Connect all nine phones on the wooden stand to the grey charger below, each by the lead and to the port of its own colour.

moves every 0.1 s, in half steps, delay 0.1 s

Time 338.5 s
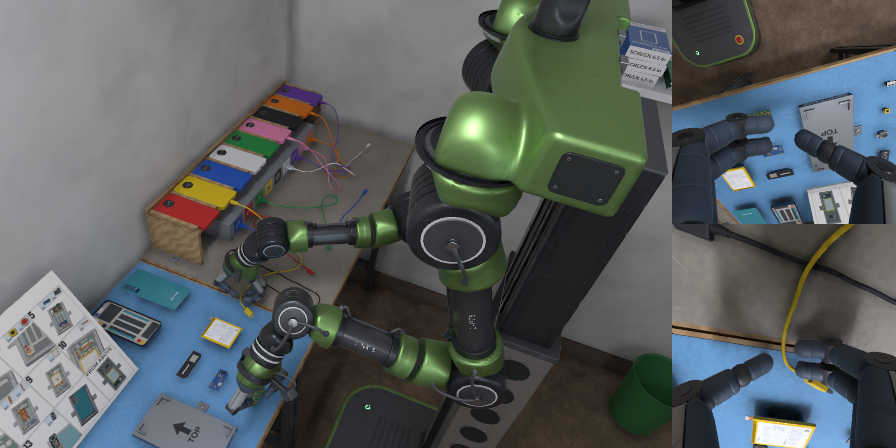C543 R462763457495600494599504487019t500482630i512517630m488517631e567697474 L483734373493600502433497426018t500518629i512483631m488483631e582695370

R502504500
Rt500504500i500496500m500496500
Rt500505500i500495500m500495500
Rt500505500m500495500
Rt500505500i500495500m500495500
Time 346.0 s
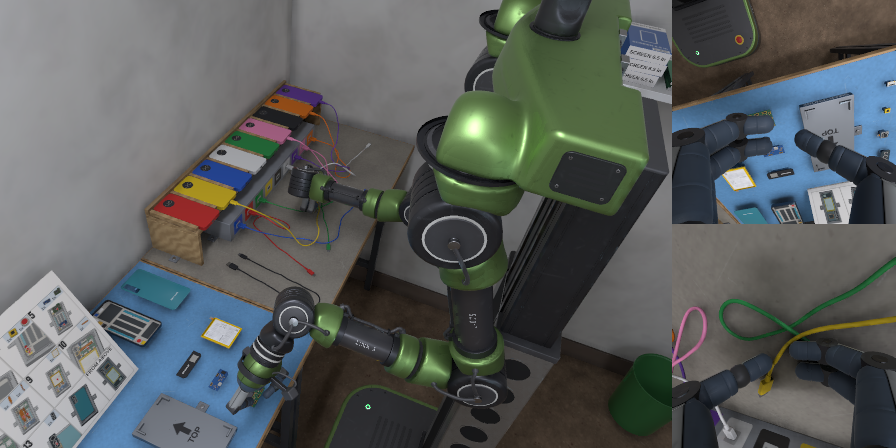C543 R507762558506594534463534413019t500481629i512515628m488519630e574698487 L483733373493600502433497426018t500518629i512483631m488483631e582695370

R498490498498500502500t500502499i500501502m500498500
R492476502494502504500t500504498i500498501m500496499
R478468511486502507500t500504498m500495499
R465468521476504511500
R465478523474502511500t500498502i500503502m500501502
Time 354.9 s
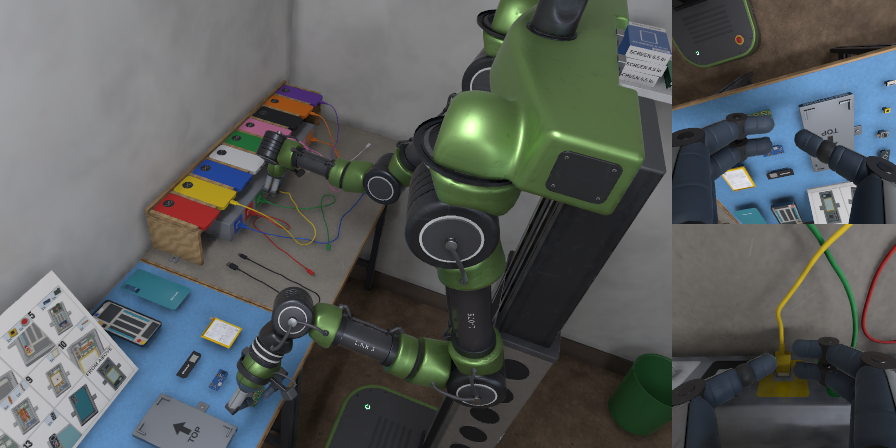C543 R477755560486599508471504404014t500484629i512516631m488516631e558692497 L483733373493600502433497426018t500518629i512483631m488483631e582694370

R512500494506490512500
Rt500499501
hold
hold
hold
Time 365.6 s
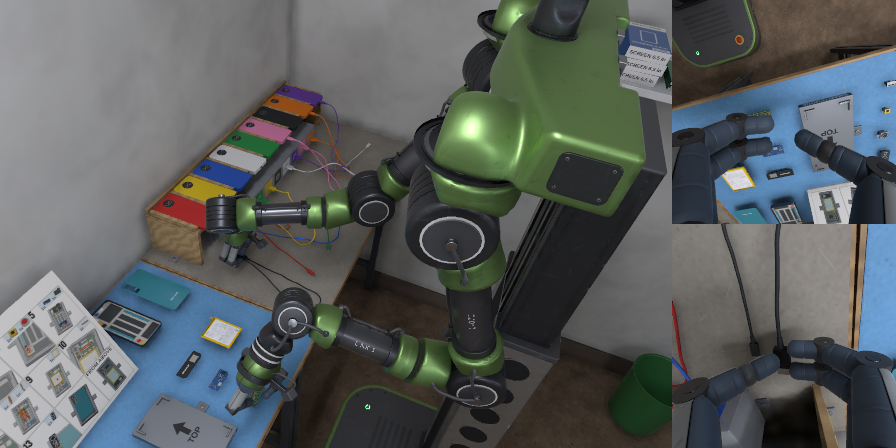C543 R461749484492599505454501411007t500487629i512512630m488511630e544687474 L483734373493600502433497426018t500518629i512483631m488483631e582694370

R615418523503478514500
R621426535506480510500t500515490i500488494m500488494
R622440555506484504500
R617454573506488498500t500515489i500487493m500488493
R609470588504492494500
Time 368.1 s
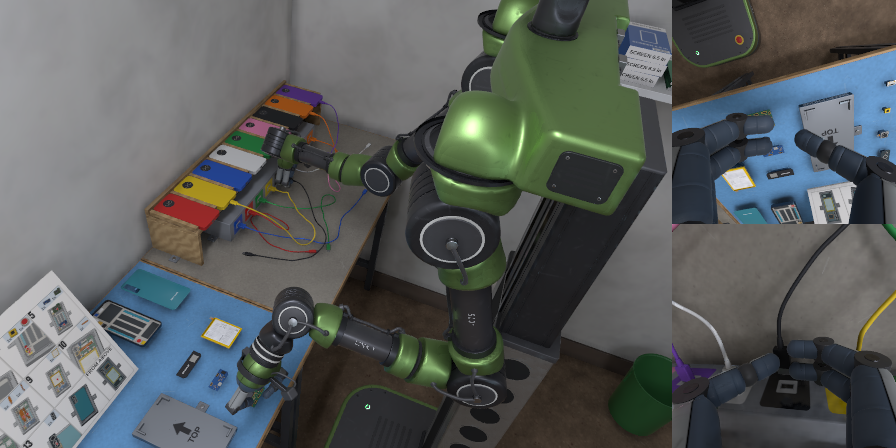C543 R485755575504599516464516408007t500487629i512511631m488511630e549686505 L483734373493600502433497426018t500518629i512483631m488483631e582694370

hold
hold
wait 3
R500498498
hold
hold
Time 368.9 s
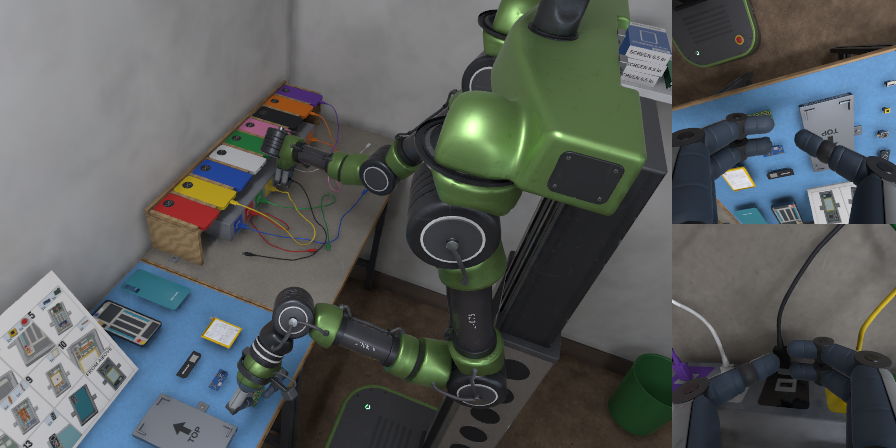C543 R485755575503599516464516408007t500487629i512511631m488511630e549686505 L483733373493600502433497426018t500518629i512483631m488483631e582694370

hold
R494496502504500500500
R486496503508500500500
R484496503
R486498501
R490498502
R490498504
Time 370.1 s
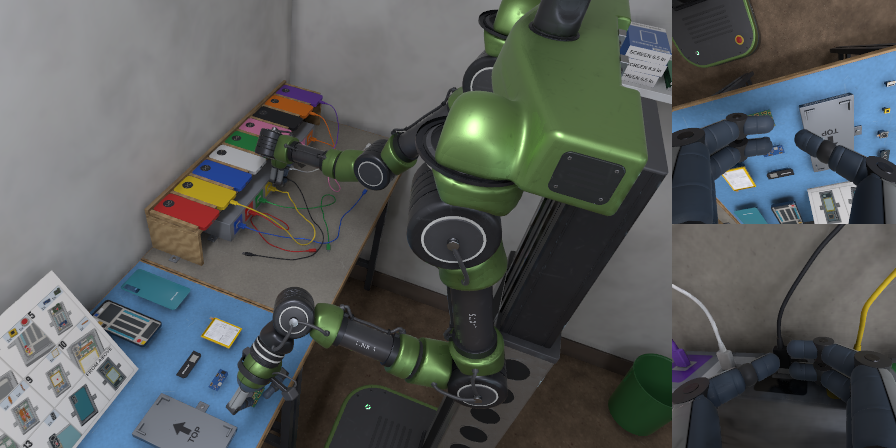C543 R481755576504598520464520409007t500487629i512511631m488511630e544683506 L483733373492600502433497426018t500518629i512483631m488483631e582694370

hold
hold
R496496502t500516489i500487493m500488493
R502496498t500506497i500495498m500496498
Rt500499500i500501500m500501500
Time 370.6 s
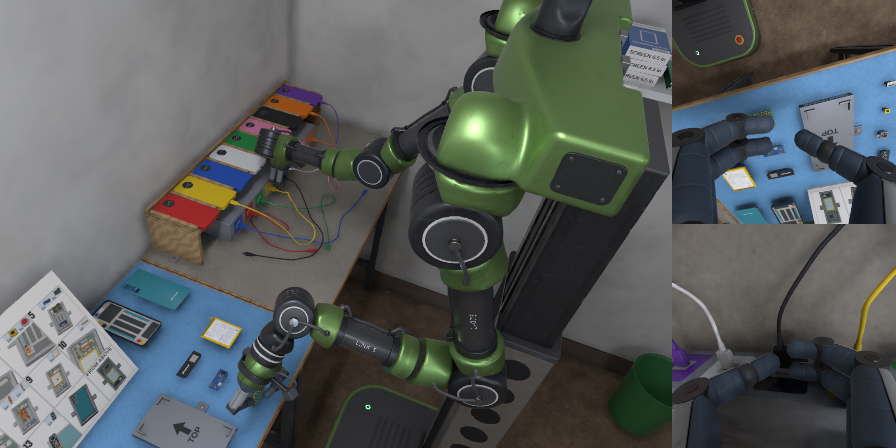C543 R481755576504598520464520409007t500487629i512511631m488511630e544683506 L483733373493600502433497426018t500518629i512483631m488483631e582695370

R504498498500498502500t500498500i500502500m500502500
R512500496496492512500t500496500i500504500m500504500
R522502493491484524500t500497500
R532502491487478533500i500503500m500503500
R534500491486476537500
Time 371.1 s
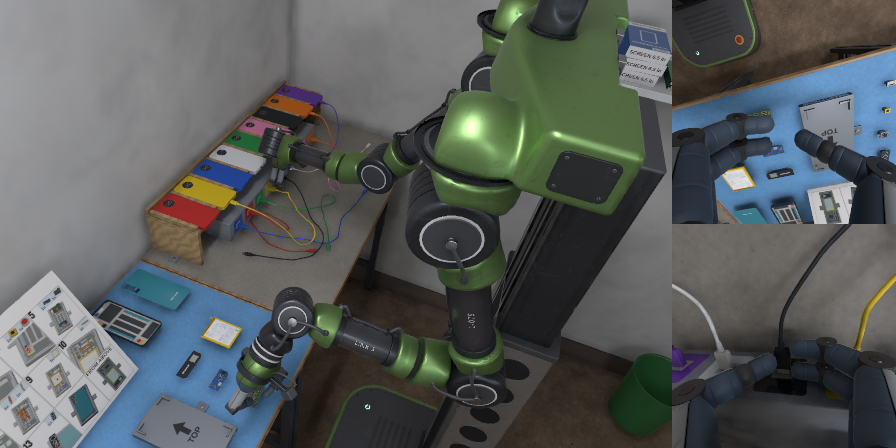C543 R482755575495598517468514406014t500484629i512515631m488515630e553689503 L483734373493600502433497425018t500518629i512483631m488483631e582694370

R524498493491482528500
R512498496495490516500t500499501
hold
R500500498500498502500
hold
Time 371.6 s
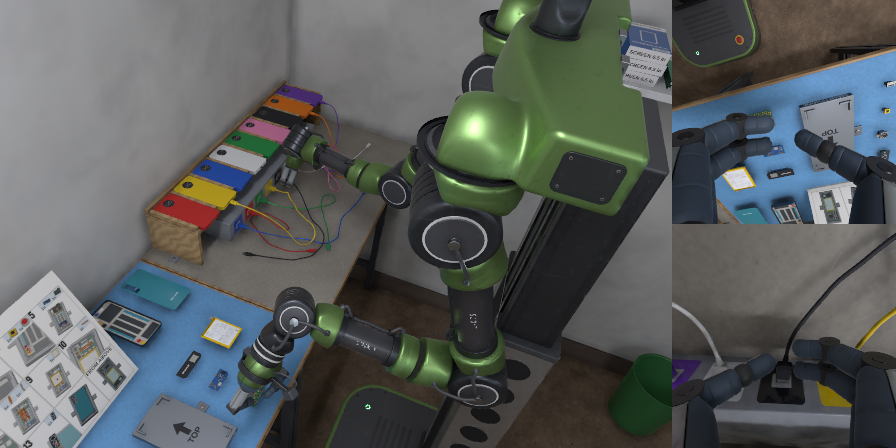C543 R485755574479597510476505403015t500483629i512516631m488515630e562693501 L483733373493600502433497426018t500518629i512483631m488483631e582695370

hold
R500496490498506496500
R497494482496510492500
R495494482496510492500
R494496490
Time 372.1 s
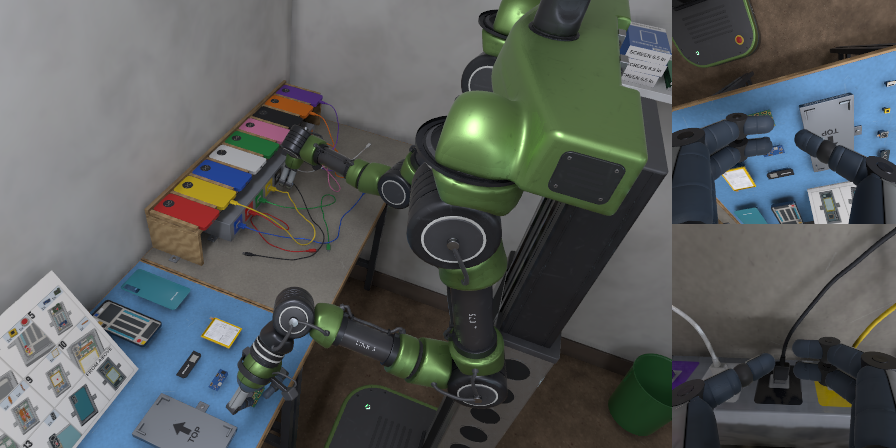C543 R485755573481598510473504404016t500483630i512516631m488515630e560692501 L483733373493600502433497426018t500518629i512483631m488483631e582694370

R494498498
R494498502
R494498502502498502500
R492498502502496504500
R488498502502494504500
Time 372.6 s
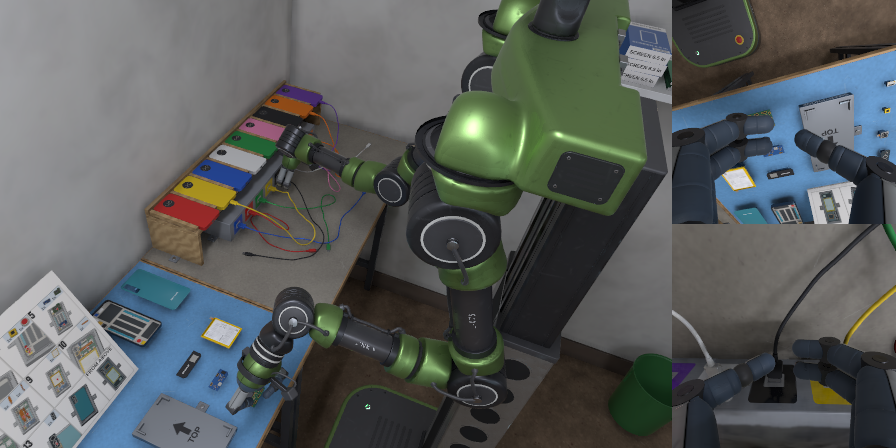C543 R484755572483598510471504404016t500483630i512516631m488515630e559692501 L483733373493600502433497426018t500518629i512483631m488483631e582694370

R484498503502492504500
R482498503502492502500
R478496503
R476496503
R472494503500496502500
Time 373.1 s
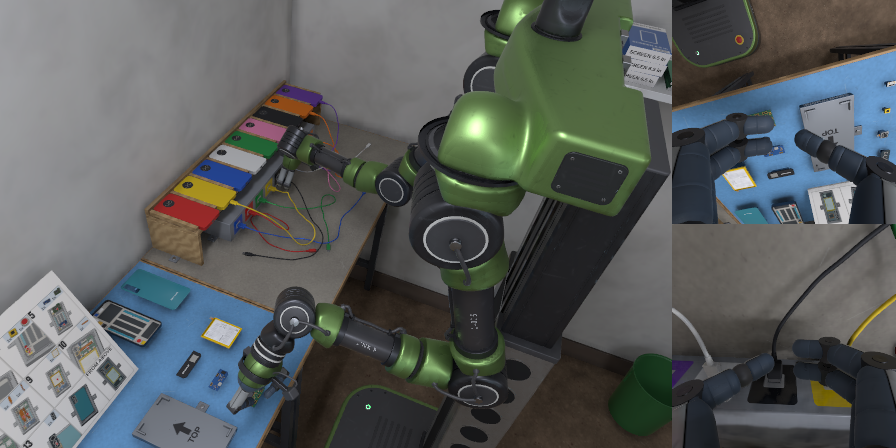C543 R484755573482598510474505404017t500482630i512516631m488515630e559691502 L483733373492600502433496426018t500518629i512483631m488483631e582695370

hold
Rt500502499
hold
hold
R494496502t500501501
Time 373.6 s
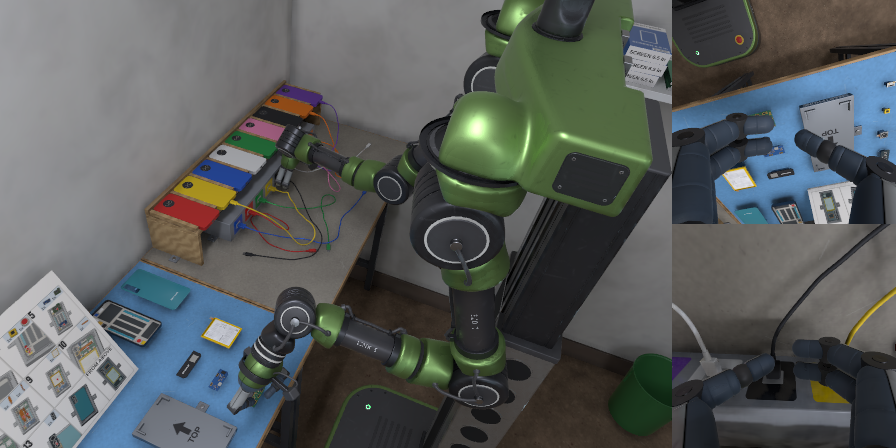C543 R482755573482598509474505403016t500483629i512516631m488515630e558691502 L483733373492600502433496426018t500518629i512483631m488483631e582695370

R506494500t500496501i500504500m500504500
R514478499
R522460493t500495501m500504500
R547444482t500496500
R571438467500502498500t500499500
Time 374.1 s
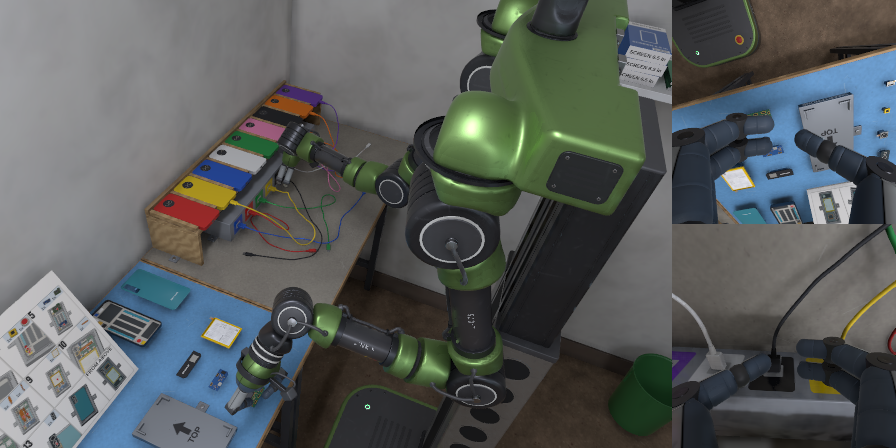C543 R485750572481598509476505403024t500478630i512520631m488520630e562693499 L482734373493600502433497425018t500518629i512483631m488483631e582695370

R582434445496508492500
R579430425495514486500t500504500i500496500m500496500
R562434404493516484500t500505500m500495500
R544438390493516484500t500502499i500498499m500498500
R527448377495512486500t500509495i500493497m500494497
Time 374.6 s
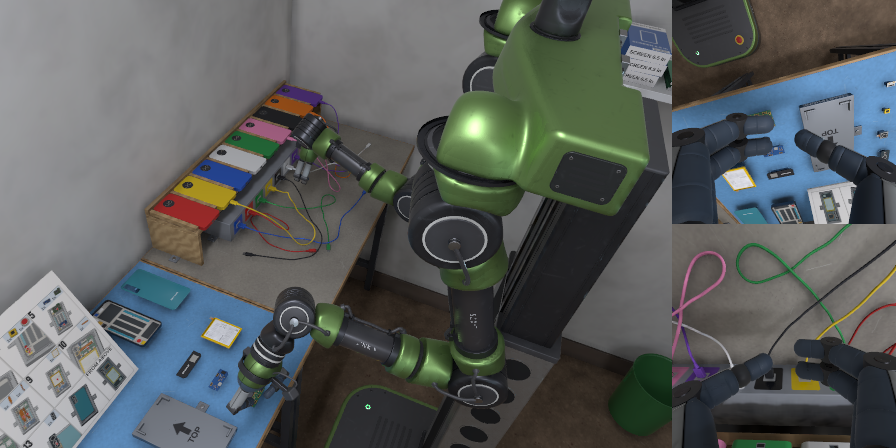C543 R500737557489599508468504405018t500482629i512517631m488516630e572697491 L483733373493600502433497425018t500518629i512483631m488483631e582695370

R515456369t500503498i500497499m500498499
R505464364496502494500t500507497i500494498m500494498
R495470362t500497503i500502502m500501502
R489476361498496498500t500497503
R481482363500494500500
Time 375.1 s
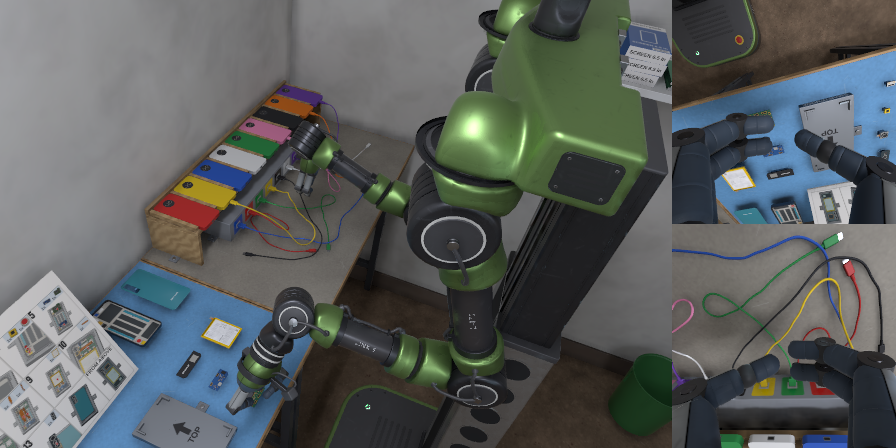C543 R501729530494600507466504406011t500485629i512514630m488514630e577699483 L483733373493600502433497426018t500518629i512483631m488483631e582695370

R473490363500492502500
R465496365500490502500i500501500m500501500
R455506368500490502500
R445516374498490502500
R435530383498490502500
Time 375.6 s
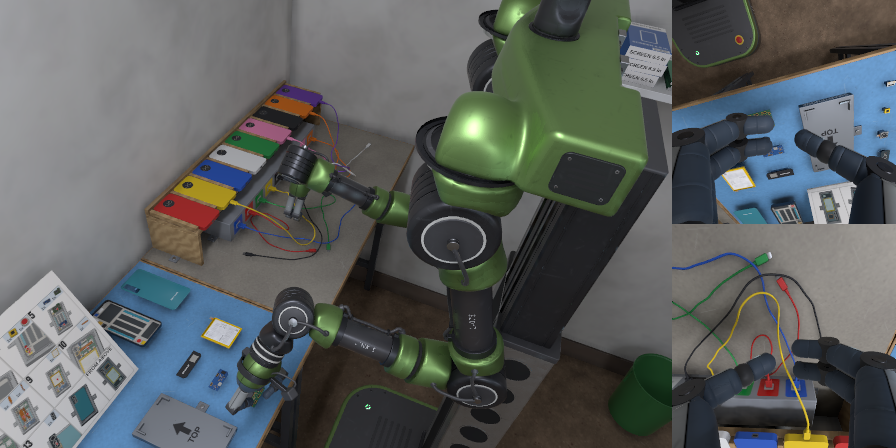C543 R493729503492599507472505404014t500484630i512515631m488515631e575699479 L483733373493600502433497426018t500518629i512483631m488483631e582695370

R426542395498490500500
R421560415498490498500
R420576439496492498500
R427594473496494498500
R434604507498496498500
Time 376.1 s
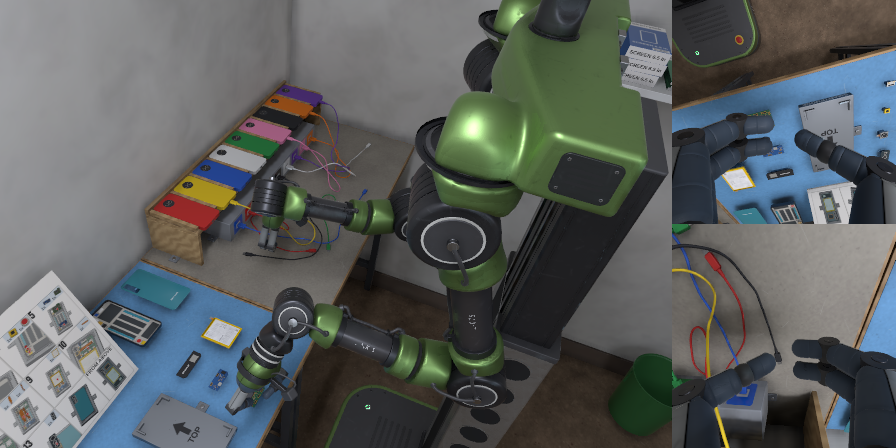C543 R477742486494600505478504402014t500484630i512516631m488515631e562695475 L483734373493600502433497426018t500518629i512483631m488483631e582695370

R440598538
R446584554
R452558556500498502500
R460536550
R475516533
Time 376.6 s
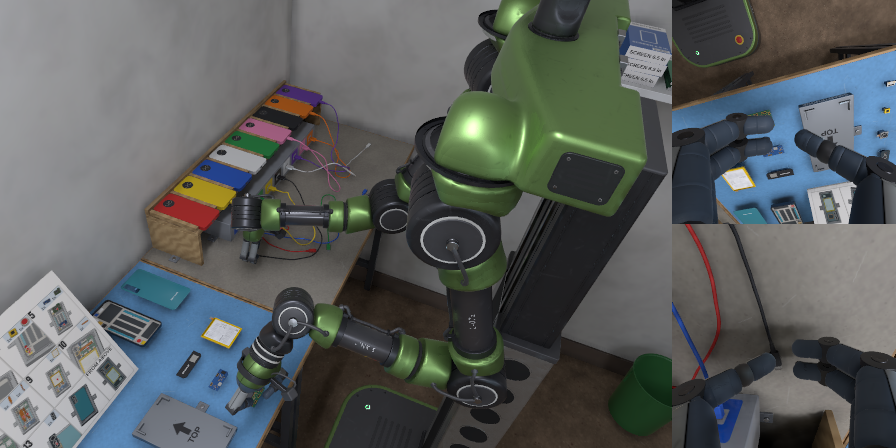C543 R465758495494600505480504402014t500484630i512516631m488515631e550691477 L483734373493600502433497426018t500518629i512483631m488483631e582695370

R487506518
hold
hold
hold
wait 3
R504500500
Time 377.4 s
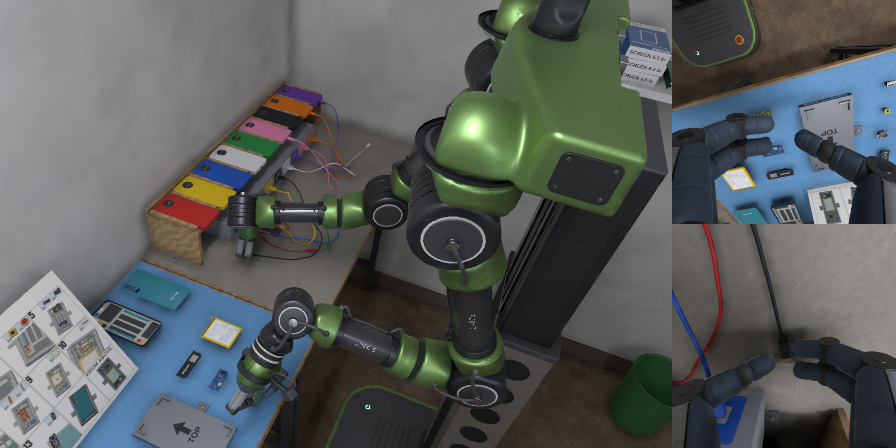C543 R463759497494600505480504402014t500484630i512516631m488515631e548690478 L483734373493600502433497426018t500518629i512483631m488483631e582695370

hold
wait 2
R500506502498498500500
R500512502498496500500
R500518502
R500518500
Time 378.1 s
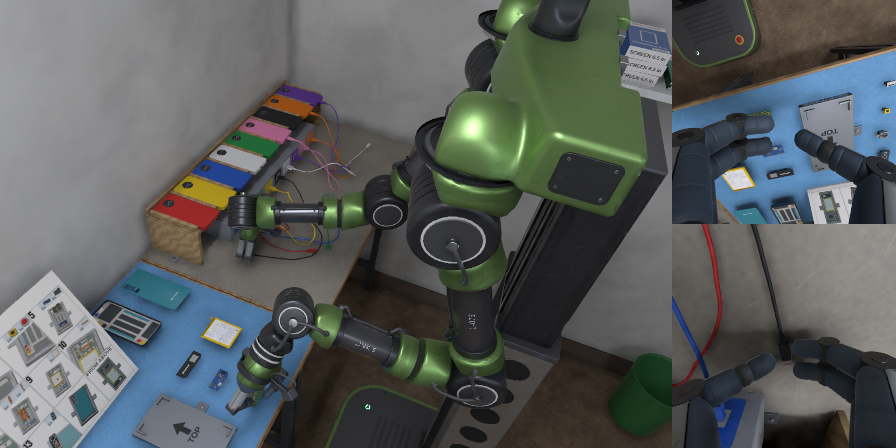C543 R463761497494600504481503402014t500484630i512516631m488515631e548690478 L483734373493600502433497426018t500518629i512483631m488483631e582695370

hold
hold
hold
Rt500504500i500495500m500496500
Rt500505500m500495500
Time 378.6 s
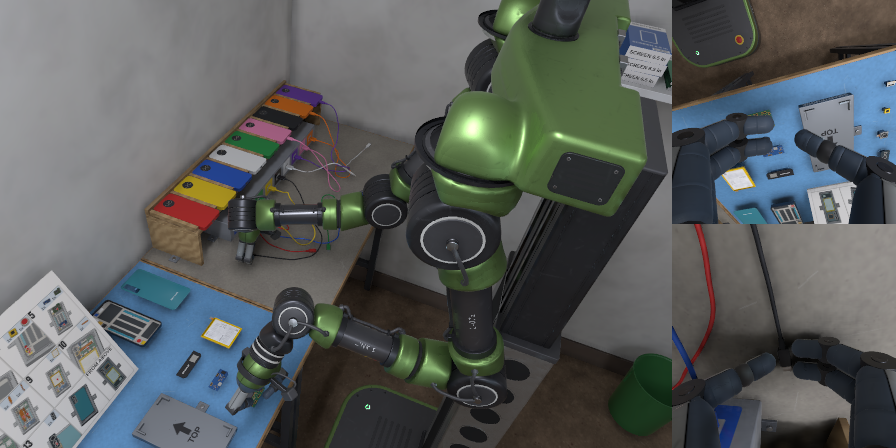C543 R463763497494600504482503402013t500484630i512515631m488515631e548690478 L483734373493600502433497426018t500518629i512483631m488483631e582694370

Rt500505500i500495500m500495500
Rt500505500i500494500m500495500
Rt500501500i500494500m500499500
Rt500503498i500497498m500497498
hold
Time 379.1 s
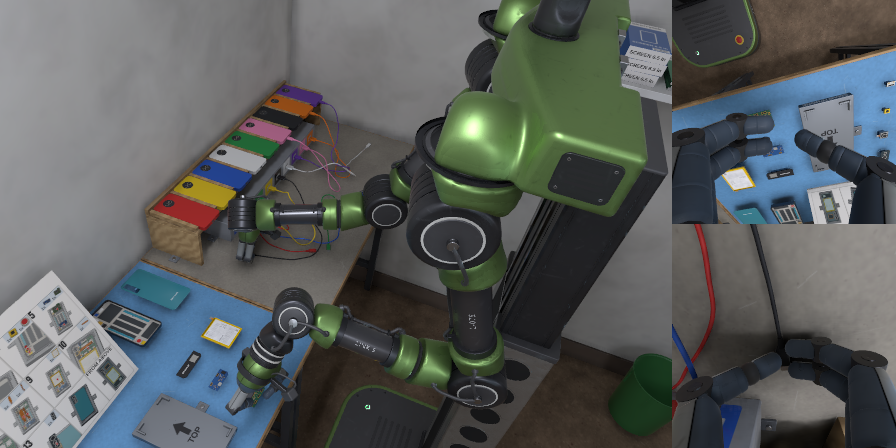C543 R463763497494600504482503402004t500489630i512509632m488510631e548690478 L483734373493600502433497426018t500518629i512483631m488483631e582694370

Rt500504498i500497497m500496498
Rt500504498i500496498
Rt500505498
Ri500495498m500496498
hold
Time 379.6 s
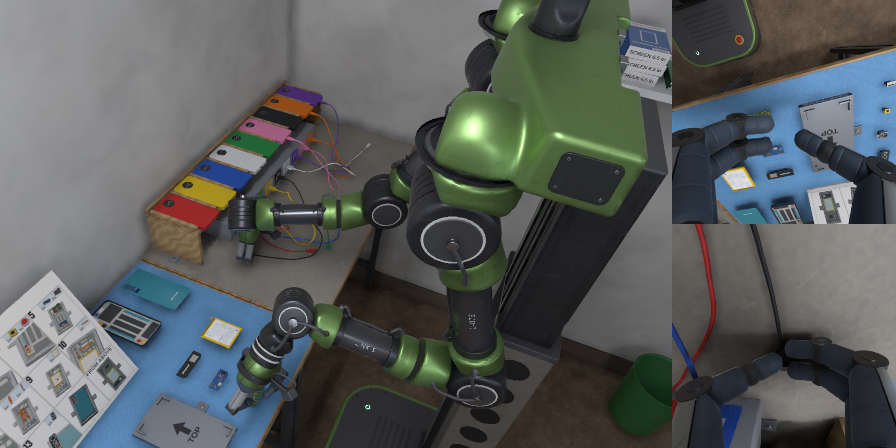C543 R463763497494600504482503402003t500490629i512510631m488510631e548690478 L483734373493600502433497426018t500518629i512483631m488483631e582695370

Rt500506496i500494497m500495497
R508494496
R514482489t500507496m500494497
R533466475500502500500
R560454458500504502500t500508495i500493496m500493496
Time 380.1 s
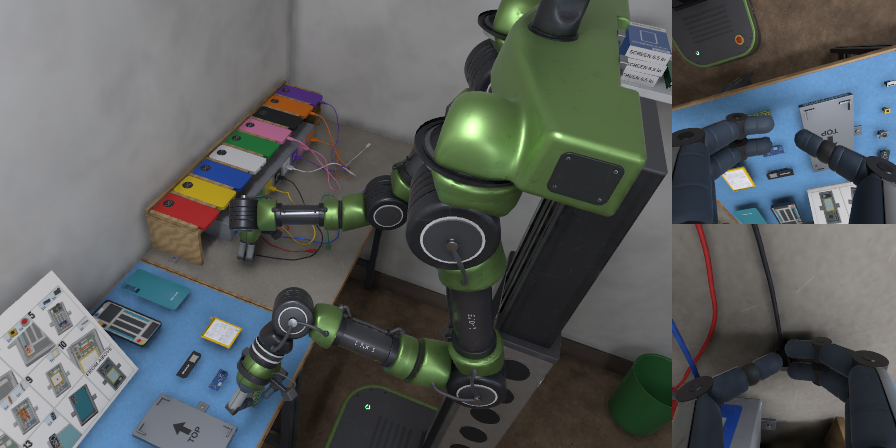C543 R465761496494600504481503402003t500490629i512510631m488510631e550691478 L483734373493600502433497426018t500518629i512483631m488483631e582695370

R584444449500506502500
R600432450t500510494i500492496m500492496
R607424464500504502500
R613418484500504502500
R616418509502504504500t500511493i500491495m500491495
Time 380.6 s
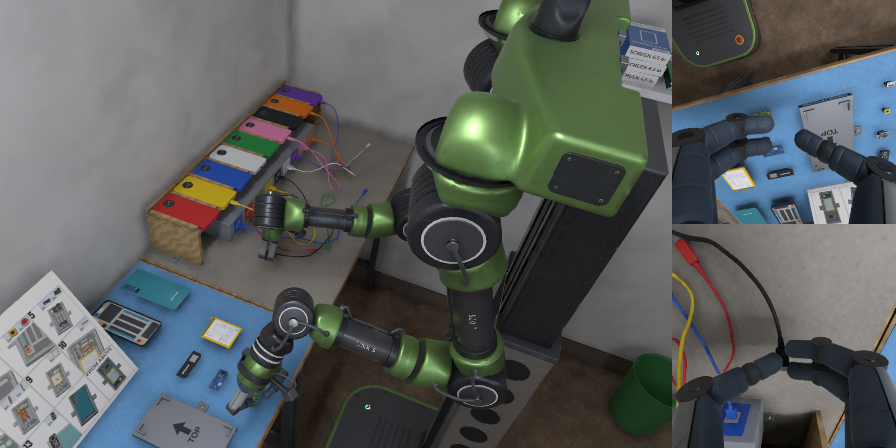C543 R484747487492600505478503402003t500490629i512510631m488510631e570698476 L483734373493600502433497426018t500518629i512483631m488483631e582695370

R615418533502506504500
R608424554502508504500t500512492i500490495m500490495
R599430576502508502500
R590440594502510498500t500513491i500490494m500490494
R578450607502510496500
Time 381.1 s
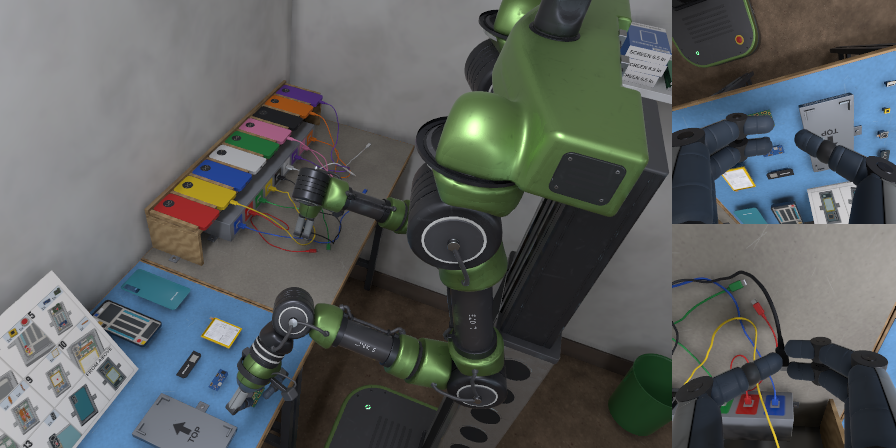C543 R505732499490599506473503404003t500490629i512510631m488510631e589700479 L483733373493600502433497426018t500518629i512483631m488483631e582695370

R567458619502510496500t500514490i500489493m500489493
R557466626500510496500
R549470632500510496500
R543476636500508496500t500515489i500488493m500488493
R537478638500508496500
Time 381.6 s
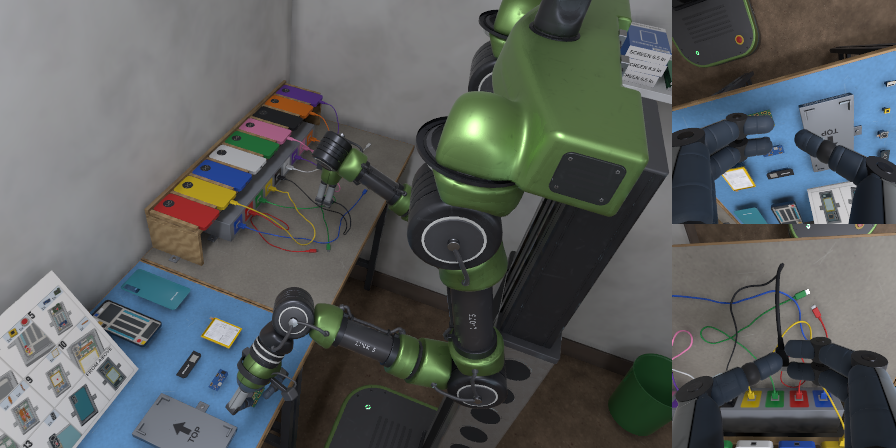C543 R517725524493600506467503406003t500490629i512510631m488510631e591700479 L483733373493600502433497426018t500518629i512483631m488483631e582695370

R532482641500506496500t500516488i500487492m500487492
R528484641
R526484643t500517487i500486492m500486491
R522486643502502500500
R518486645t500518486i500486491
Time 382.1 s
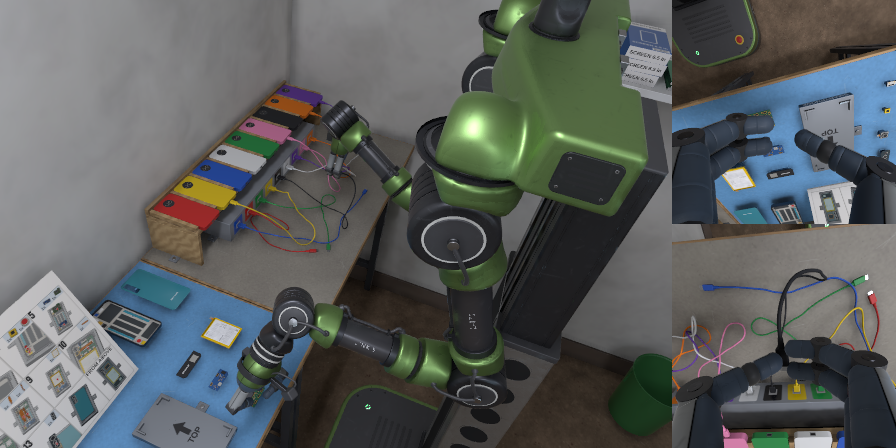C543 R523721553494600505464503407003t500490629i512510631m488510631e583700485 L483733373493600502433497426018t500518629i512483631m488483631e582695370

R514488645502502500500
R508490646t500519485i500485491m500485490
R504494646
R496496644
R486502642t500520484i500484490m500484489
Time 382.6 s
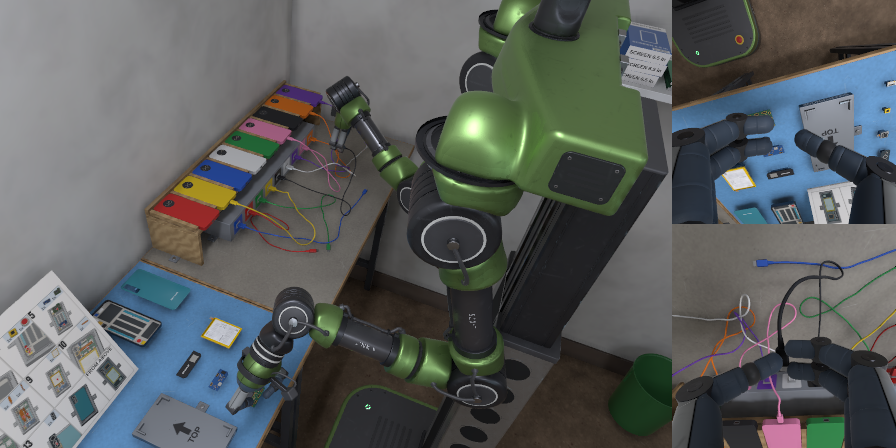C543 R524720583495600505464503407003t500490629i512510631m488510631e572695501 L483733373493600502433497426018t500518629i512483631m488483631e582695370

R472510639
R453520628
R430532611
R412538593
R403540574
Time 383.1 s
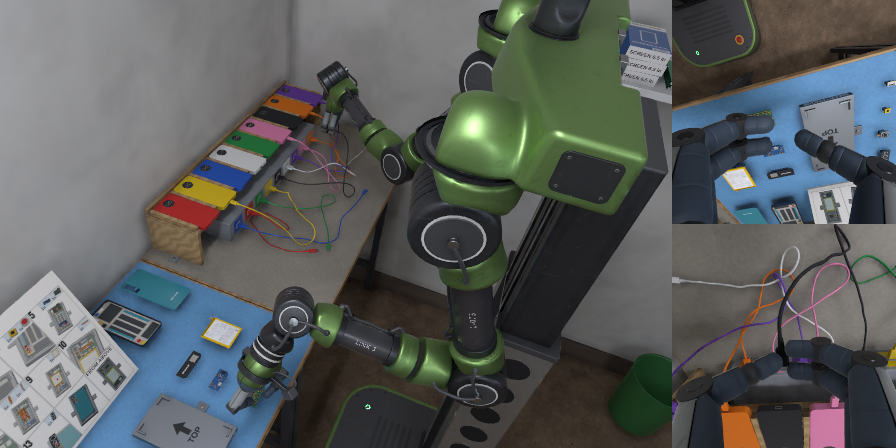C543 R514725608495600505463503407003t500490629i512510631m488510631e561685520 L483733374493600502433497426018t500518629i512483631m488483631e582695370

R408536556
R420528541
R441518524
R466508511
hold
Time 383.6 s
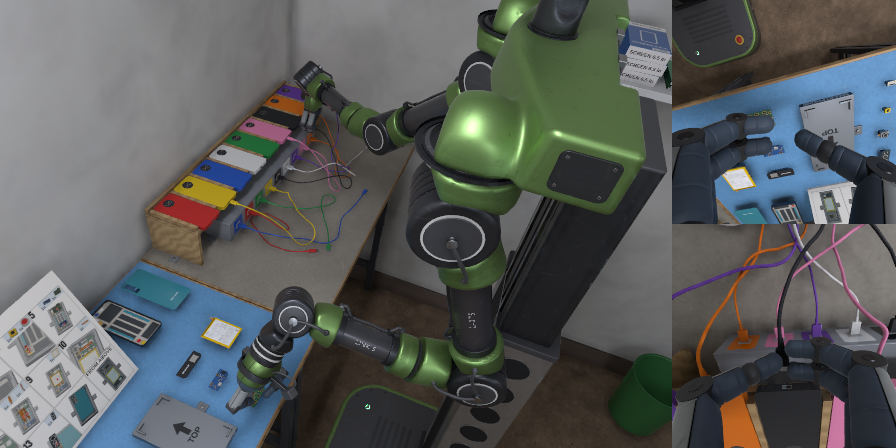C543 R499731617495600505464503407003t500490629i512510631m488510631e550673530 L483733374493600502433497426018t500518629i512483631m488483631e582694370

hold
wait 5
R500496496
hold
hold
hold
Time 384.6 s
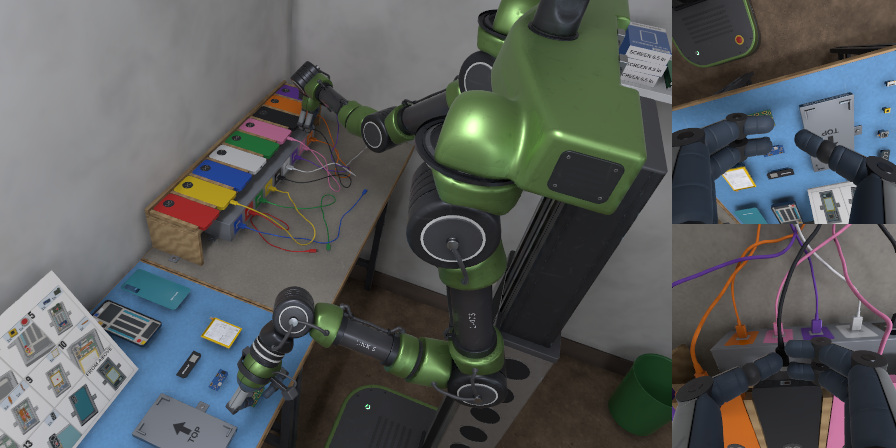C543 R498731617494600506464503407003t500490629i512510631m488510631e550673530 L483733374493600502433497426018t500518629i512483631m488483631e582694370

R492496502
R484496505
R480496505
R482496505
R486496503t500520483m500483488
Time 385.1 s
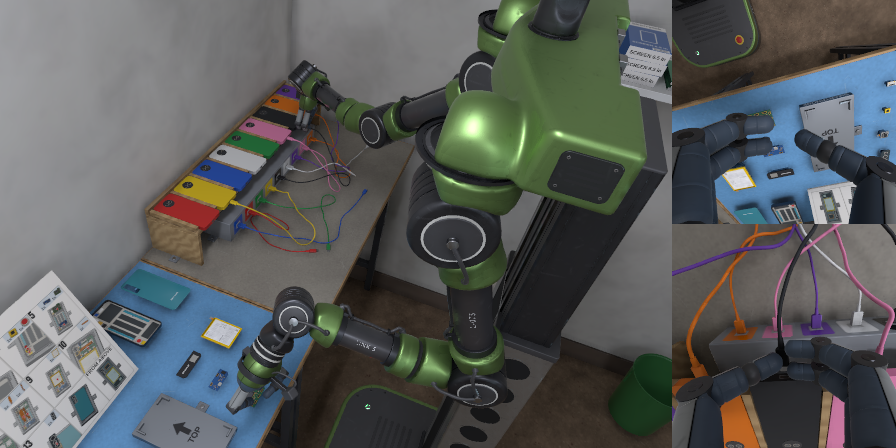C543 R495731618495600506464503407003t500490629i512510631m488510631e547670532 L483733374493600502433497426018t500518629i512483631m488483631e582694370

R490496504500498500500
R494496504500484500500
R494496506502474500500
R494496504502488500500
R492494500502506500500
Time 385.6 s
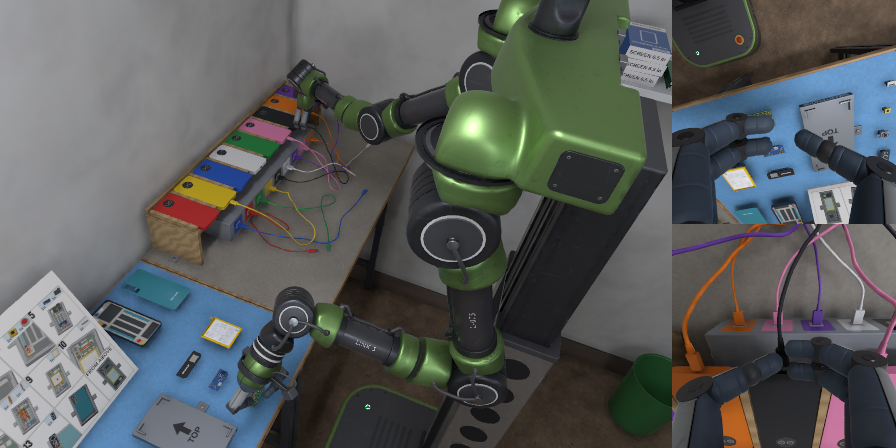C543 R494731620495600505472503404003t500490629i512510631m488510631e547669533 L483733373492600502433496426018t500518629i512483631m488483631e582694370

R494494502500502500500
R494496504502488502500
R498500502503482514500
R500500500507488524500
R498500500507494524500
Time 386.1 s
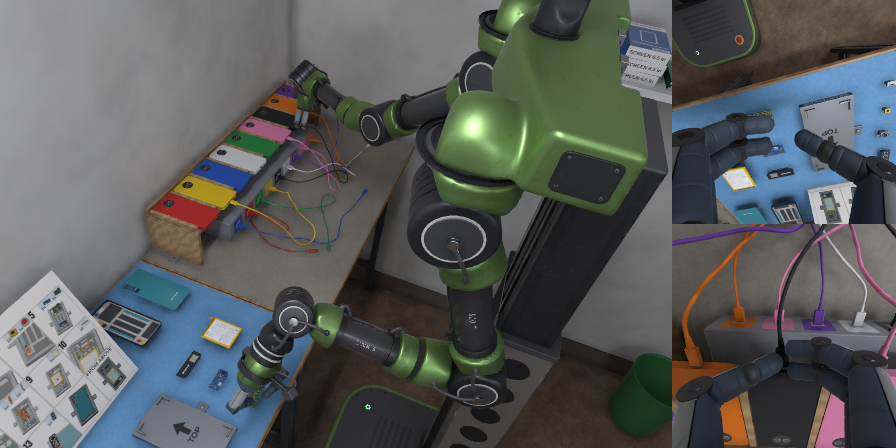C543 R494731620489599506476503403003t500490629i512510631m488510631e549672532 L483733373493600502433497426018t500518629i512483631m488483631e582695370

R498498500
hold
hold
hold
hold
R498496500t500511493i500491496m500490495
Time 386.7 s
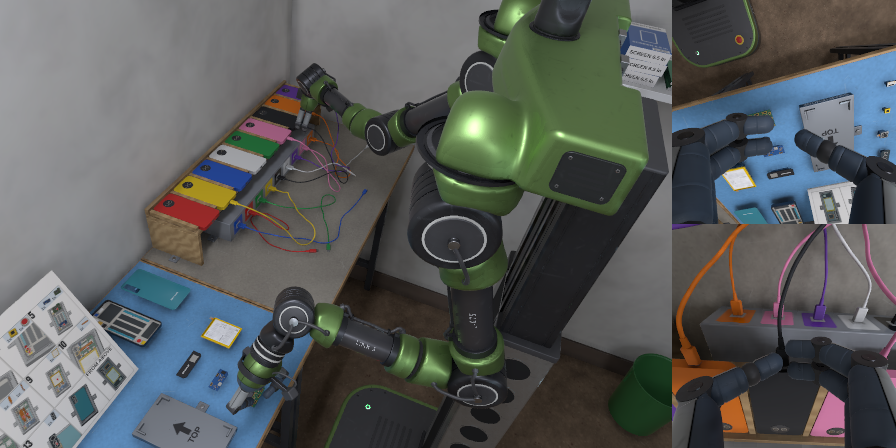C543 R494731620483598508477504403003t500490629i512510631m488510631e552675530 L483733373493600502433497426018t500518629i512483631m488483631e582695370

R500496498t500500499i500499500m500499500
Rt500498500i500501500m500501500
R502498498t500497500i500503500m500503500
R510502496500504506500t500496500i500505500m500505500
R520504495500506510500t500495501i500507500m500507500
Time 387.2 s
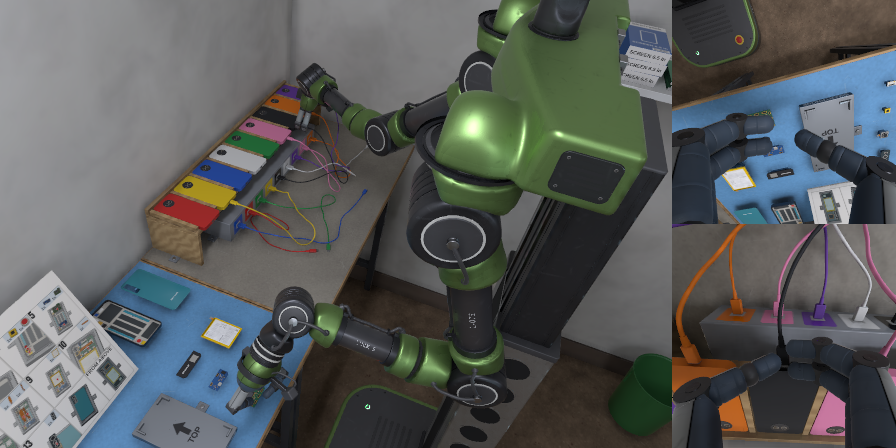C543 R494731620482598508476504403008t500487629i512512632m488512631e552675529 L483733374493600502433497425018t500518629i512483631m488483631e582694370

R528504493501508514500i500504499
R532504491501508516500m500502499
R534506491501510516500
R530506491501508516500t500499500
R520504493502506512500
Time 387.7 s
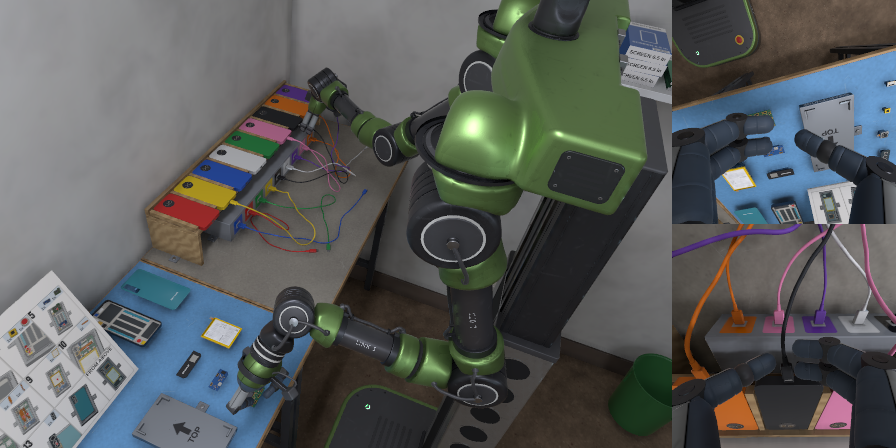C543 R499733619472595510470501405015t500484630i512516631m488516630e559681525 L483733373493600502433496426018t500518629i512483631m488483631e582694370

R512500496
hold
hold
hold
R496496494504490500500
R492494492508478498500
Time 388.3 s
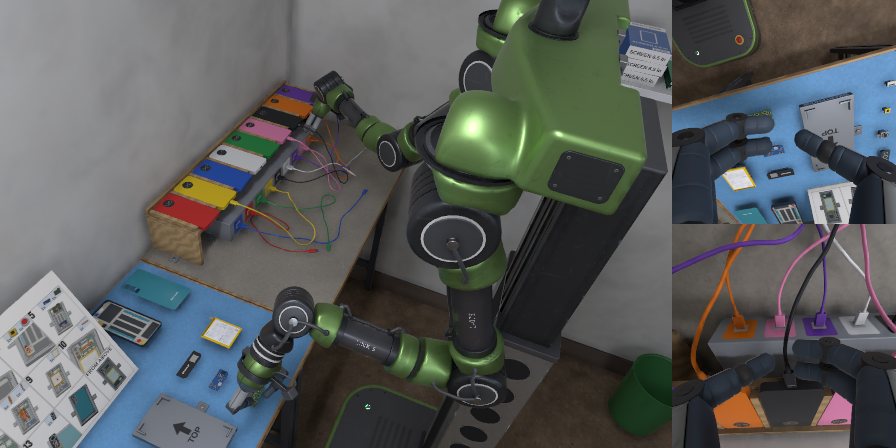C543 R501733619469595511469501405016t500483629i512516631m488516630e561683524 L483733374493600502433497426018t500518629i512483631m488483631e582694370

R490494490510470498500
R488492490510470498500
R490496488508478500500
R492496488
R494498492
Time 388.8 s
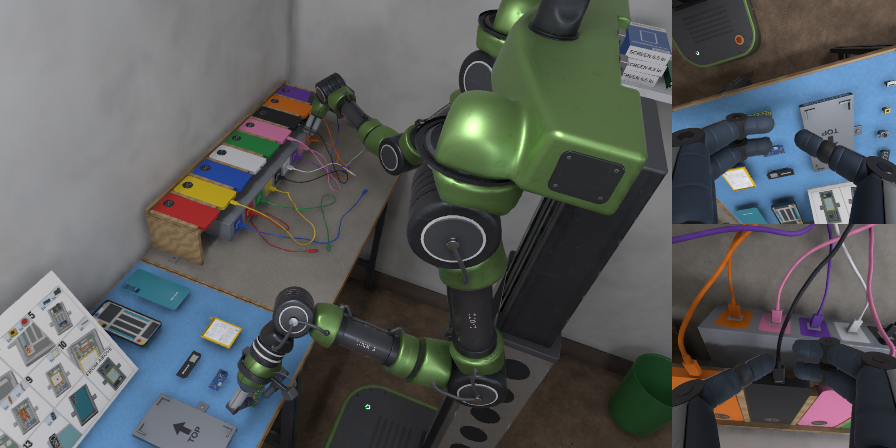C543 R499733617468594511486507401016t500483629i512516631m488516630e562685522 L483733373493600502433497426018t500518629i512483631m488483631e582694370

R494498496500498500500
R494498498
R494496500
R496494500498500494500
R498492500497502486500
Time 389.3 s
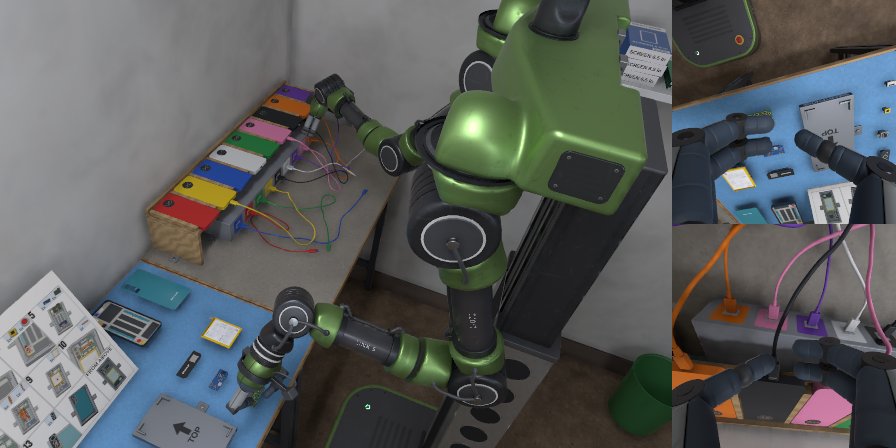C543 R497733617468594511488507401016t500483629i512516631m488516630e561684522 L483733374493600502433497426018t500518629i512483631m488483631e582695370

R498490500495502482500
R498490498493502480500
R498490498495500486500
hold
hold
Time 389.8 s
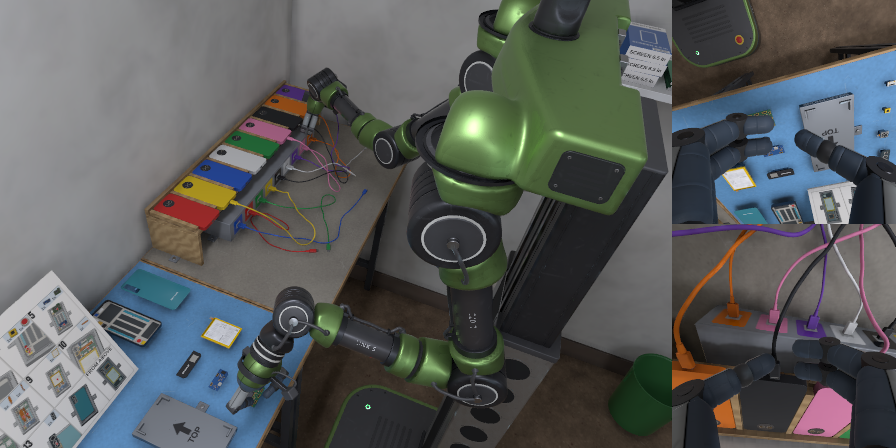C543 R497731617479598507487505401016t500483629i512516631m488516630e557680525 L483733374493600502433496426018t500518629i512483631m488483631e582695370

R498496498500500498500
Rt500499500
hold
hold
hold
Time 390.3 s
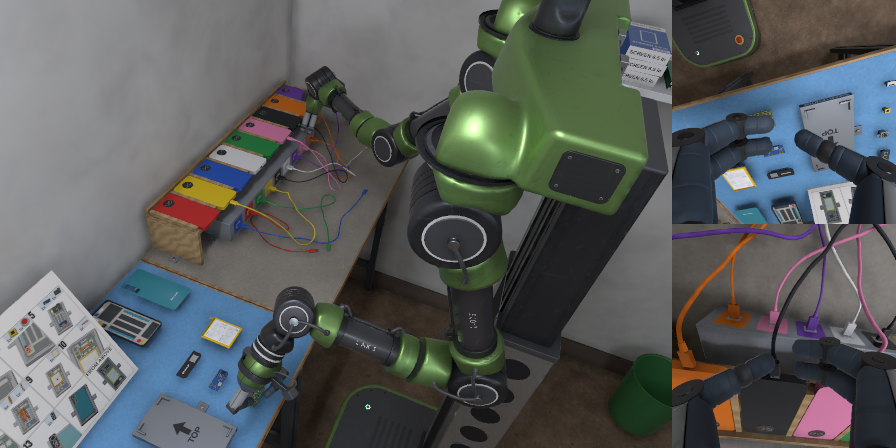C543 R497731617481598507487505401016t500483629i512516631m488516630e557680526 L483733374493600502433496426018t500518629i512483631m488483631e582695370

R498498494
R496498492t500500501
R494498492
R490498494
R488498496
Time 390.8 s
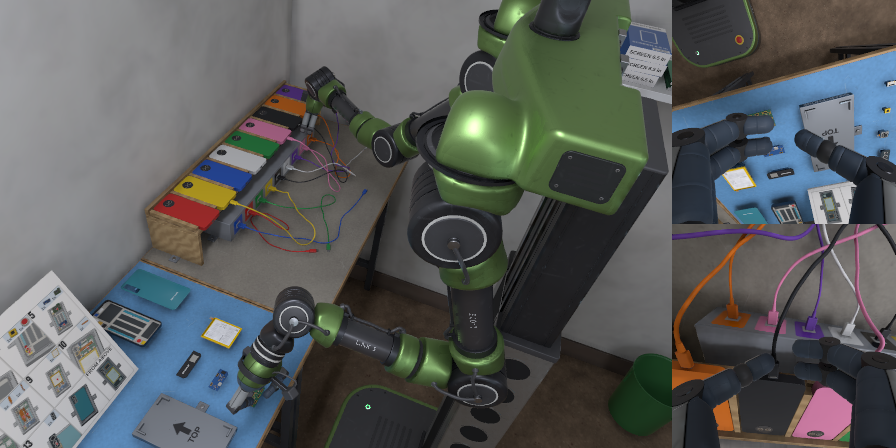C543 R497731616481598507487505401016t500483630i512516631m488516630e557680525 L483733374492600502433496426018t500518629i512483631m488483631e582695370

R486498495
R482498497
R480498497
R480498497
R480498497
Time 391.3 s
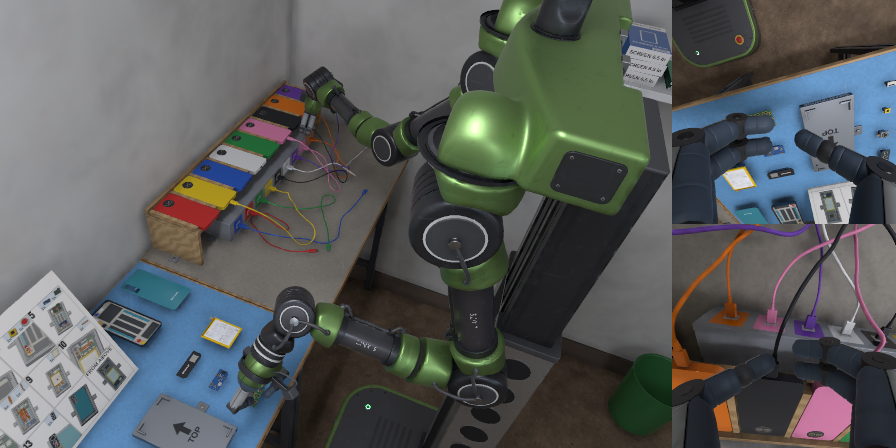C543 R496731616481598507487505401016t500483629i512516631m488516630e556680526 L483733374492600502433496426018t500518629i512483631m488483631e582695370

hold
hold
hold
hold
R492496498500510502500
R502492496502522502500t500494500i500504500m500504500
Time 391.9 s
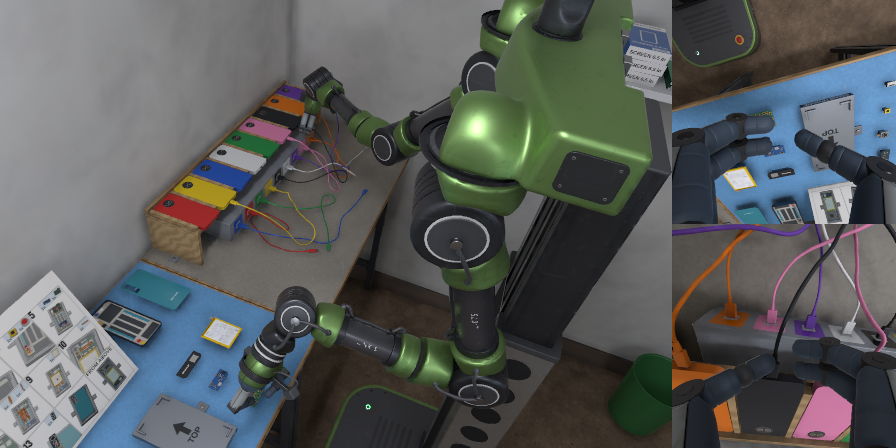C543 R496731616481598507486505401016t500483629i512516631m488516630e556679526 L483733374492600502433496426018t500518629i512483631m488483631e582695370

R510478494502520502500
R518460491t500494500
R547448482500504500500t500495501
R577448469t500500501
R600456452496500494500t500502500
